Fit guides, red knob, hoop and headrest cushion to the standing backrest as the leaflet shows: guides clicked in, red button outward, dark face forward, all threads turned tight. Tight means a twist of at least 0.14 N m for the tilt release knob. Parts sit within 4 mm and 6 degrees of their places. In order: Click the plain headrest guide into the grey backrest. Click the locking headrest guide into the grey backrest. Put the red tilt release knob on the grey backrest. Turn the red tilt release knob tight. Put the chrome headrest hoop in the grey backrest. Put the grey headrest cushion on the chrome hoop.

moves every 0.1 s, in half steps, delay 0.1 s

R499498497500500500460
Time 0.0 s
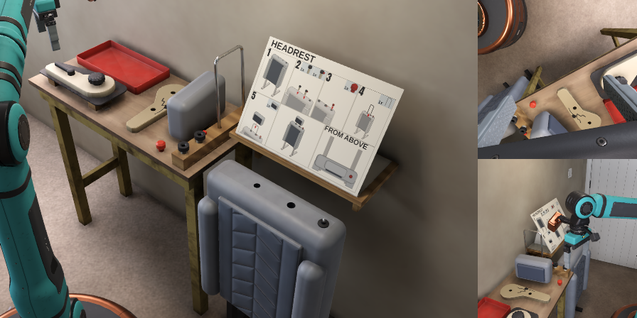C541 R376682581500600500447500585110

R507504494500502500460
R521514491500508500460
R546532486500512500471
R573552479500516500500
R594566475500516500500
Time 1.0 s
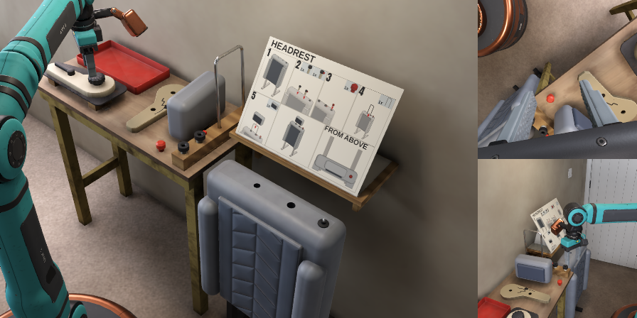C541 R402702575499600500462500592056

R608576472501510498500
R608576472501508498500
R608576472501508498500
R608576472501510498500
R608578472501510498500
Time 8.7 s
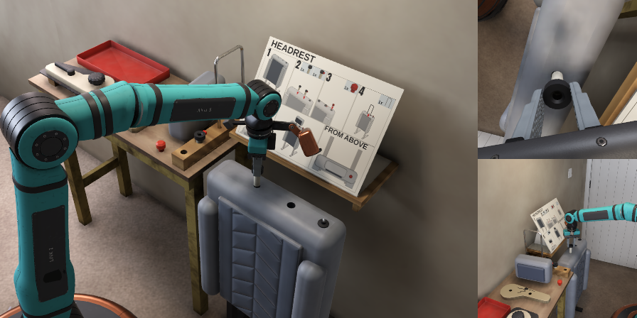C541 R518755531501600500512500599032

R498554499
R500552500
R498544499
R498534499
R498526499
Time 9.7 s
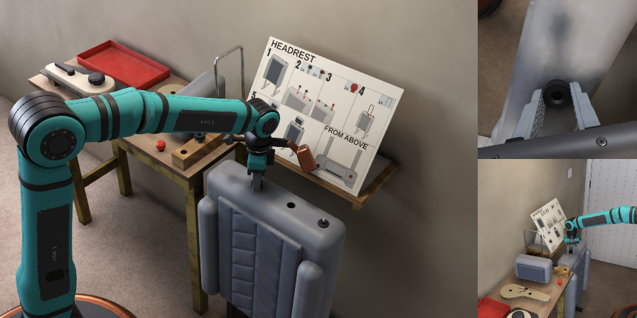C541 R518768530501600500512500599032

hold
hold
R497492501500500500524
hold
hold
hold
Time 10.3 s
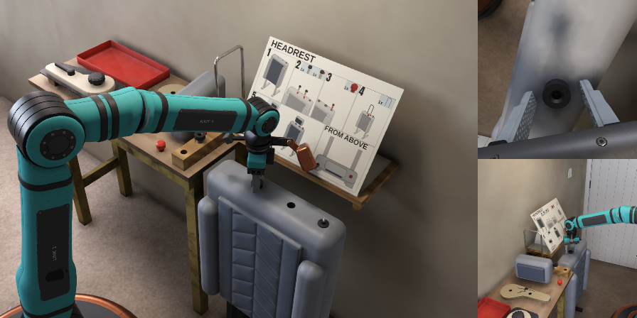C541 R518767531501600500512500599056

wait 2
R499480497500494500500
R494460498500486500500
R485436500500468500500
R473424502500448500500
R466424504500434500500
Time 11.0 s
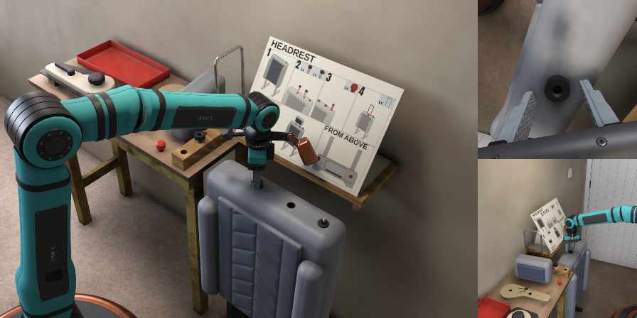C541 R517761530501600500504500600056

R462432504500428500500
R461442506499428502500
R460450508499428502500
R461456510500428500500
R461460512500428500500
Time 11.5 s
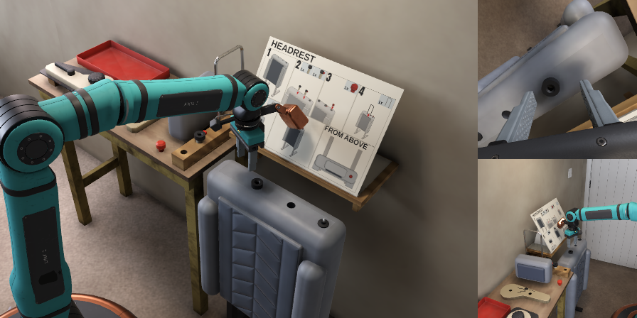C541 R509747532501600500451501587056

R463462513500428500500
R464466514499430502500
R465468516499430502500
R467472519500428500500
R468476520500428500500
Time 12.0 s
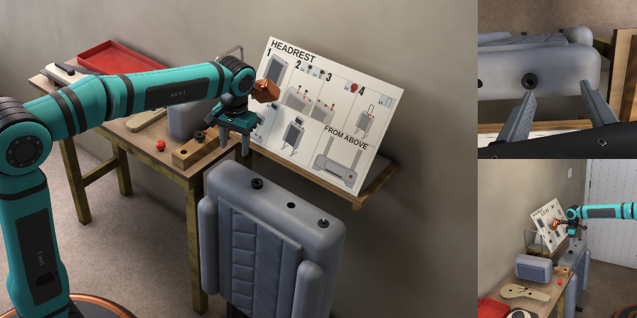C541 R501739535501600499412501547056

R470478522502428501500
R471480525501430503500
R472484528499428502500
R473486530499428502500
R475488531500428500500
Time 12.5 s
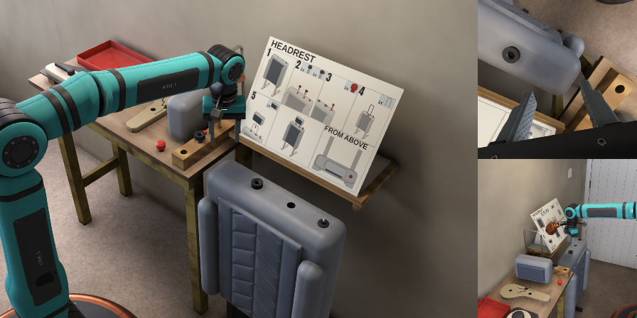C541 R494735541501600500400501492056

R475490531500428500500
R474494533500428500500
R475498535499430502500
R474500537499430502500
R474502539499428502500
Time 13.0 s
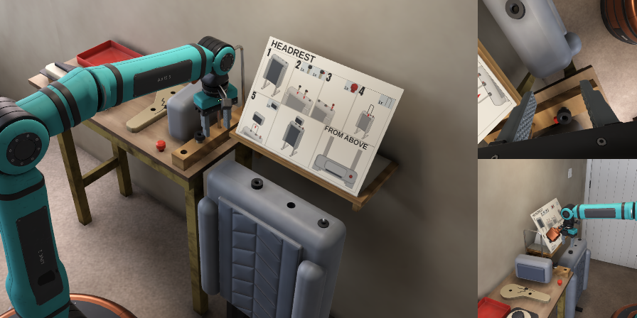C541 R489733549501600500421501439056

R474504539501428503500
R475508542501428503500
R474510544500428500500
R473514545500428500500
R474518544500428500500
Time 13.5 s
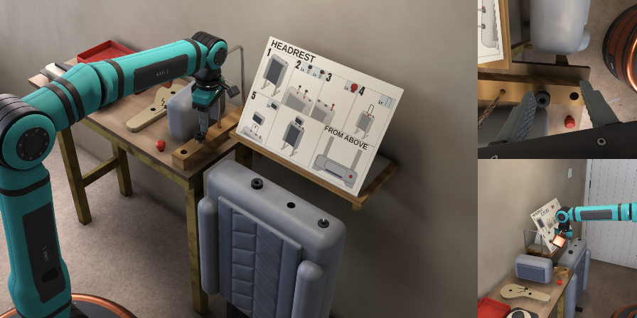C541 R483735558500600500466500406056

R476522544499430502500
R477526542500430500500
R477532541500428500500
R480538535502428501500
R484542528499434502500
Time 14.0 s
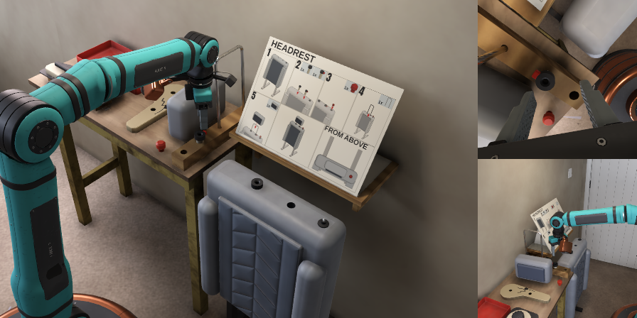C541 R478741569501600499522499402056

R487542521499444502500
R494536510500460500500
R497526503502474501500
R498512499500486500500
R499504497500494500500
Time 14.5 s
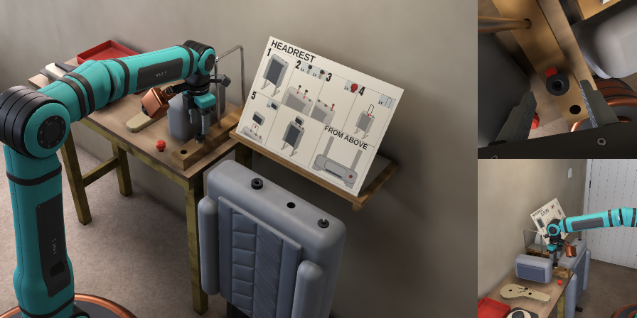C541 R476750573500600500559500419056

hold
R499496497
hold
hold
hold
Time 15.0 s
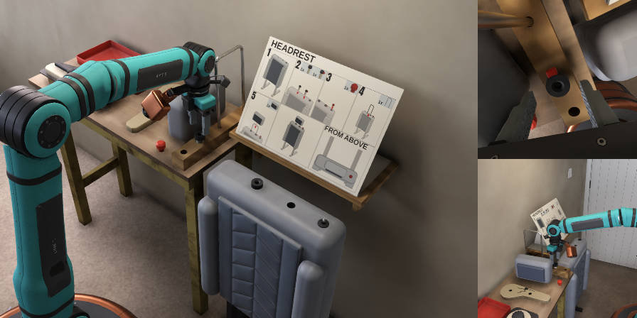C541 R475750573500600499561500421056

hold
R501496496
hold
hold
R499498497
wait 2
R497508497
R498520495
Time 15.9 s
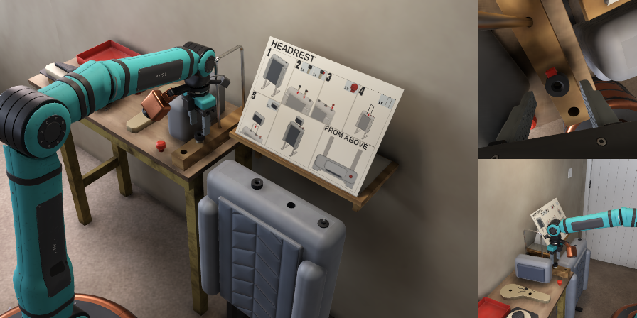C541 R476750573500600500561500421056

R498530495502502501500
R498532495
R499526497
R499518497
hold
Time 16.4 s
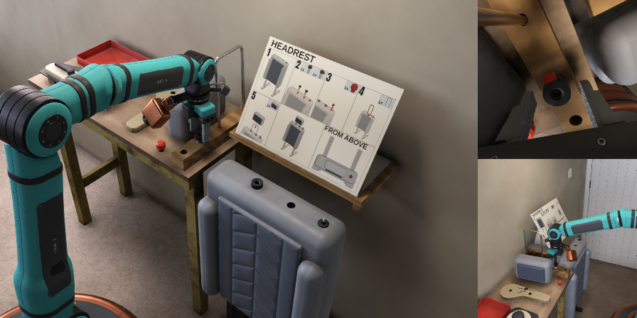C541 R475757573500600500560500420056

R499502497
hold
R501498498500500500460
R499496497500500500460
R499496497500500500460
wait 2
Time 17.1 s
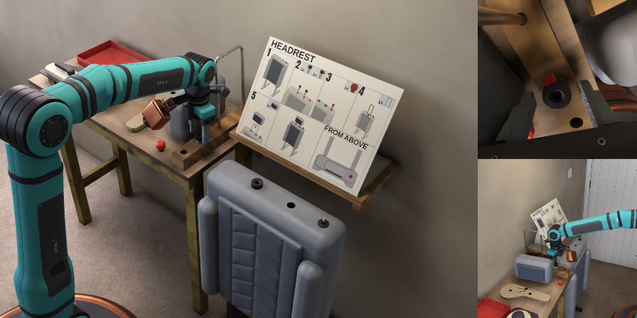C541 R475758573500600500560500420056

R501498498500500500460
R501498498500500500490
R499498497500500500490
R499498497500500500490
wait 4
R499482497
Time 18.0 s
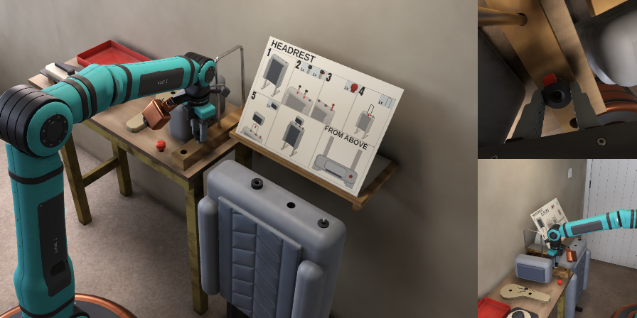C541 R475758573500600500560500420032

R499462497
R499428497
R502406494501504498500
R517396483501518498500
R535404466500536500500
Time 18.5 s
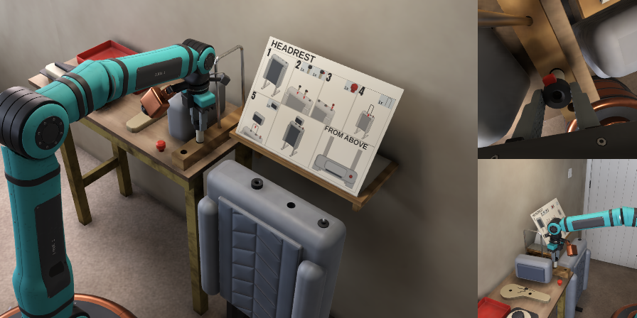C541 R475745573500600500559500419032

R558420446500550500500
R574436428500554500500
R586452418500556500500
R591464411500556500500
R594476410500556500500
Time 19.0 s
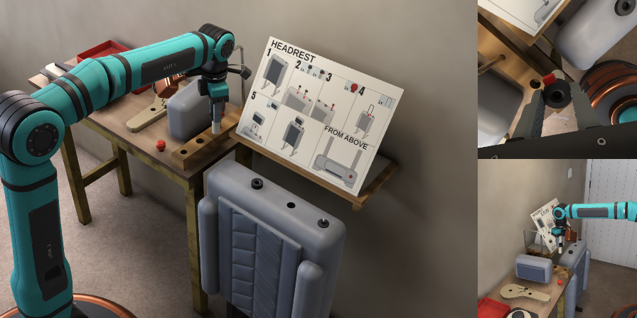C541 R488731561500600500529500404032

R593486408501556498500
R592498410499558497500
R592506410499558497500
R594514410498558499500
R594522410500556500500
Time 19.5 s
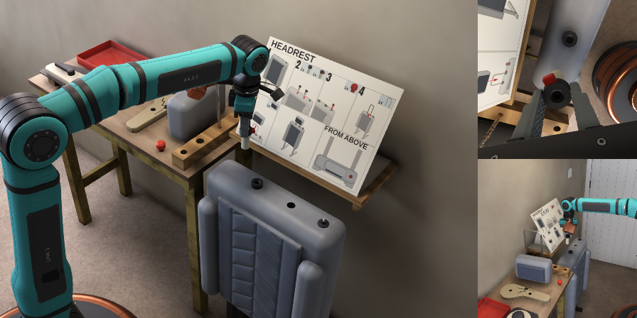C541 R511729539500600501480501402032

R591530411500556500500
R589538413498554499500
R585546415498554499500
R581556420499554497500
R568562432499550497500
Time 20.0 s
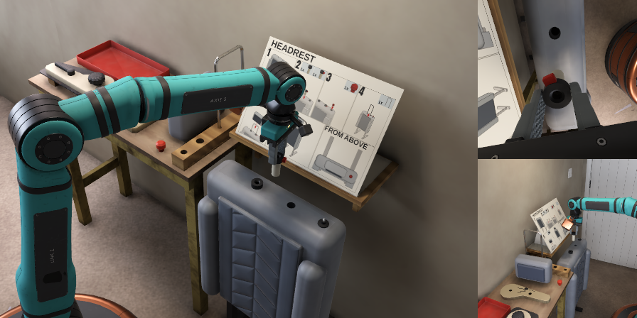C541 R531737520499600501440500420032

R549564448499542497500
R530554469498530499500
R515540484500520500500
R502520494
R498508499
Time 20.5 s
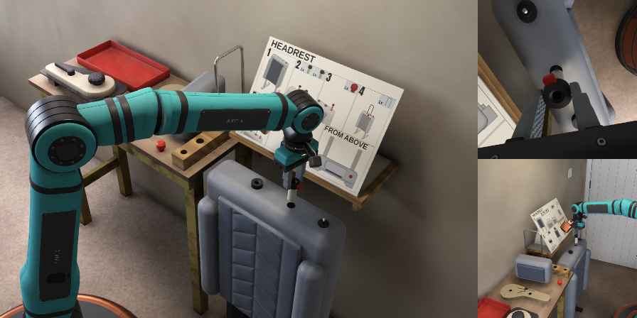C541 R540749510499600500421500439032

hold
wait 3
R497498501
R497498503
hold
hold
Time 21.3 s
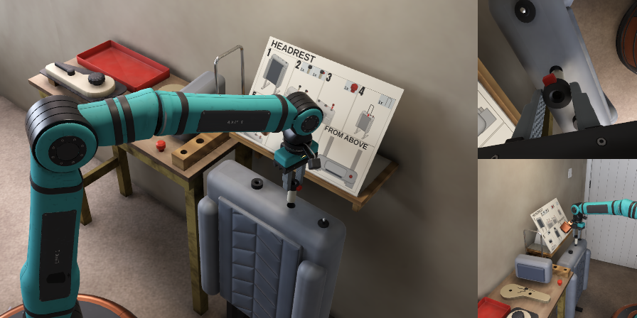C541 R540750511499600501420500439032

hold
R500510500499500497500
R502522501
R502532501
R500532500
R498538499
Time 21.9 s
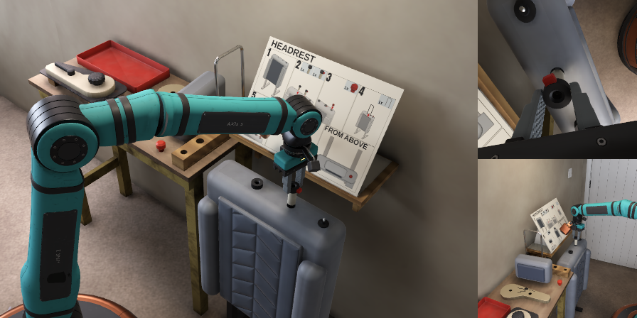C541 R540753511500600500420500439032

R498546499
R498552499
R498554499
R498544499
R498534499
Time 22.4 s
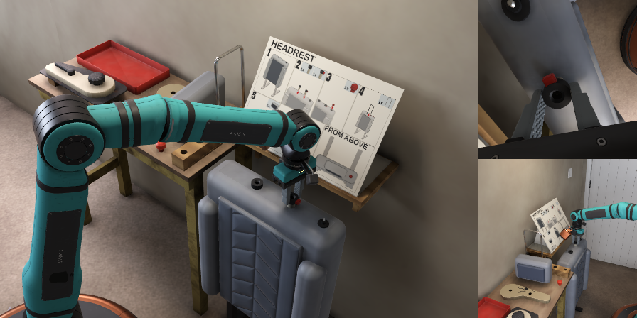C541 R540764511500600500420500439032

R498524499
R498520499
R500514500
R500506500
R500498500
R498492499
R498490499
hold
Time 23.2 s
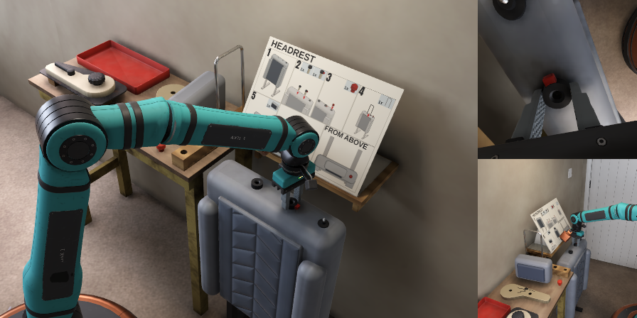C541 R540768511500600500420500439032

hold
R498490499500500500524
hold
hold
hold
R500500500
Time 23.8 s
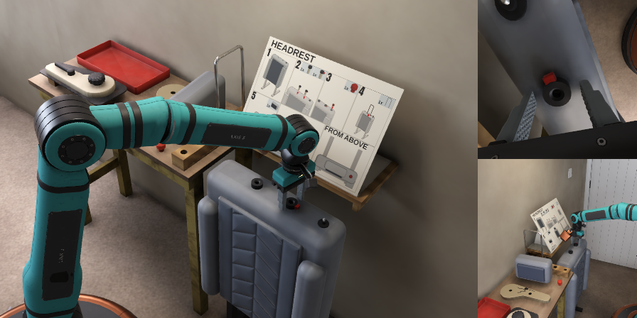C541 R540766511501600500420501439056

hold
hold
hold
R496482500
R490466503502502501500
R469444518503506499500
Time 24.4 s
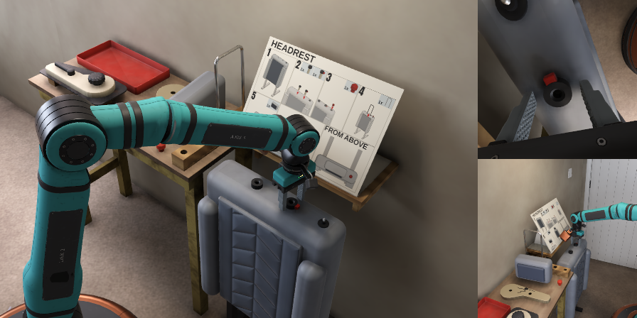C541 R540766511500600500420500439056

R444436534504508500490
R418440549504508501500
R402452556506508502500
R393466563506508502500
R390474566506508502500
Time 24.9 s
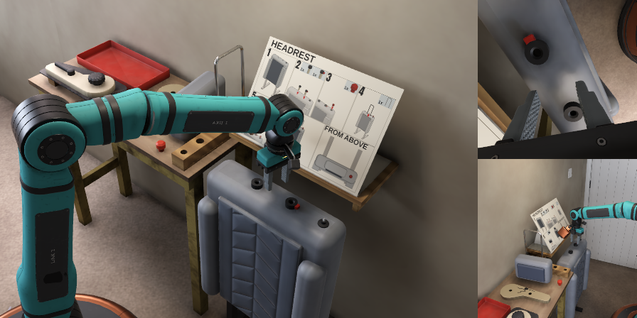C541 R528754519500600503417501444046

R390482566505508504500
R390486566505508504500
R390488566505510504500
R392490565507510503500
R404492559511508504500
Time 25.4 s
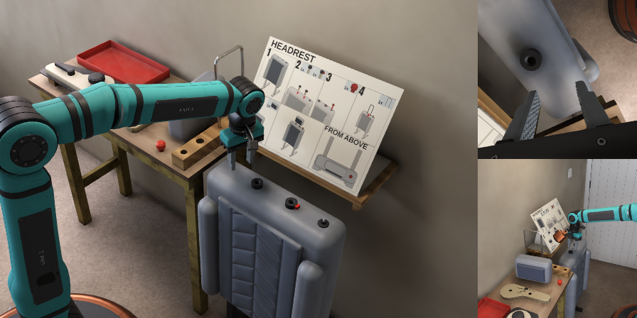C541 R503750534499600506414502450046

R415494552513508505500
R417496551514508508500
R413496556514510508500
R403496560512508507500
R397498564509508506500
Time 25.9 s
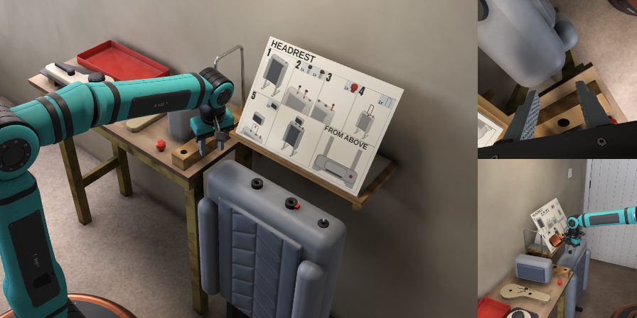C541 R483749547496599515410502456046

R392502567507508505500
R391506569507508505500
R393514569507510505500
R398522567507510505500
R412534560505508504500
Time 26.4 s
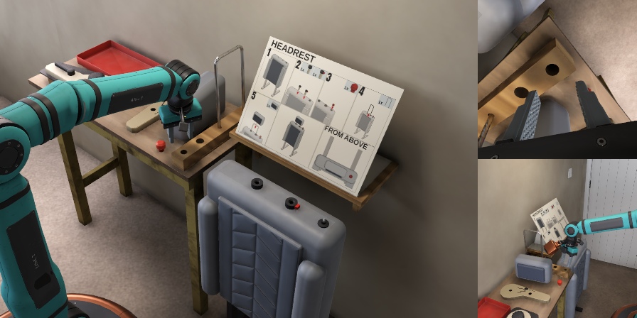C541 R460750562494598520407502462046

R431542550505506504500
R458540535505504504500
R477532521503504503500
hold
hold
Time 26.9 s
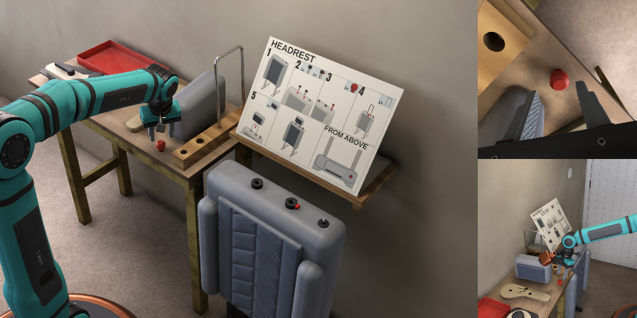C541 R446759573492597523406500467046

hold
R501498498
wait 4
R500498496
hold
hold
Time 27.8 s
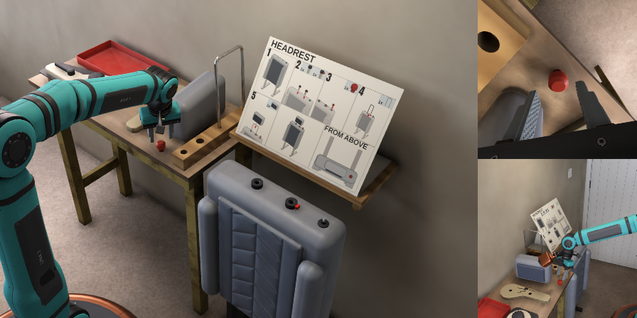C541 R446760573492597523405500467046

hold
R497510501502500501500
R495526507
R494540510
R494544510
R495536507
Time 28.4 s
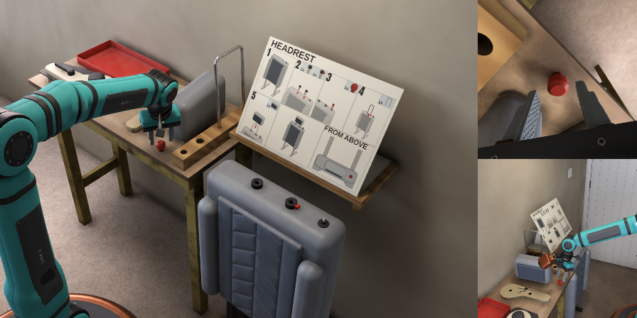C541 R445764574492597524405500467046

R498524506
R499510502
hold
hold
R499498497502500501460
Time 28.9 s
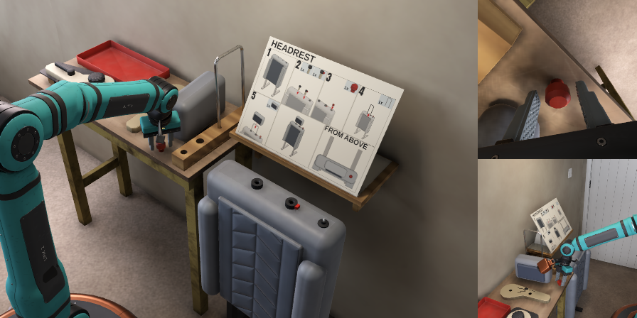C541 R445770576492597524405500467046

R499498497500500500460
R499498497500500500466
hold
hold
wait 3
R502480494501498498500
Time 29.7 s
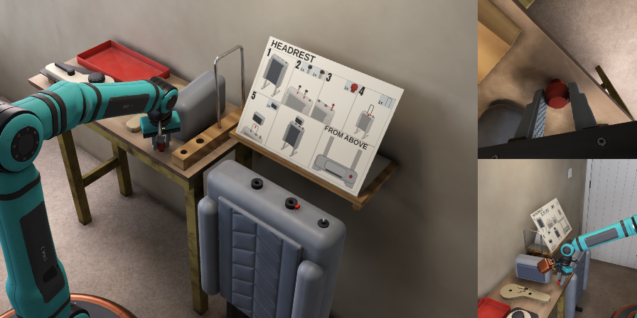C541 R445770576492597524405500467029

R507462488501496498500
R519434473501490498500
R536416458498484499500
R560414442498478499500
R579426432496474499500
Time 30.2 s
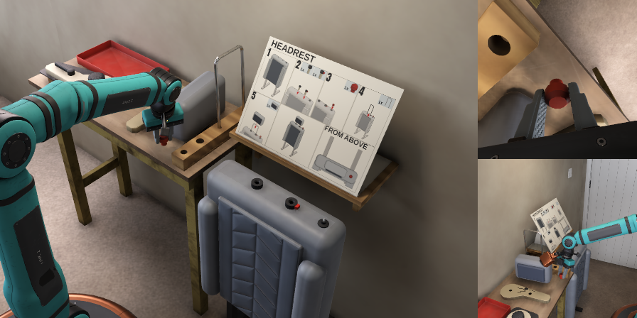C541 R449758571491597523408501461029

R593444427497470497500
R600456426495468496500
R605468425495468496500
R606474424497468497500
R608478424496468499500
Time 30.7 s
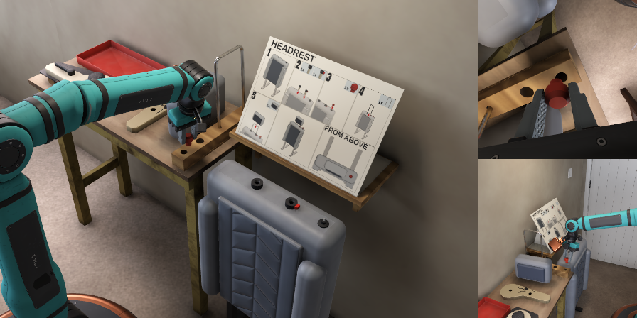C541 R470747555488597519420502440029

R608478424496466499500
R609480425494466498500
R609482425496466499500
R609484425496466499500
R609484425496466499500
